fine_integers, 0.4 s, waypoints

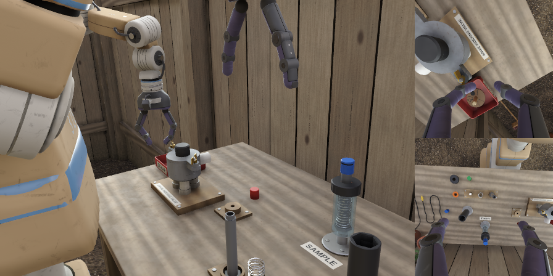R 342 -177 1216, 0 0 -100, 0 100 0, 126, tips 0 -74 146, 0 74 147. L 374 342 959, 0 -1 -100, -84 55 0, 33, tips 0 27 146, 0 -22 145. Base. Camera 37 -594 1296, 44 83 -33, 87 -49 -6
34247,-17719,121587,9,-31401,34,12610,0,-7441,14611,0,7365,14673,37351,34238,95938,14944,-27588,121,3260,0,2698,14589,0,-2223,14489,0,0,0

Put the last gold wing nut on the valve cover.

34382,-17607,121559,10,-31392,24,12610,0,-7436,14613,0,7361,14675,39779,32638,95752,17493,-26035,18,3594,0,2693,14576,0,-2579,14636,9,3,-2
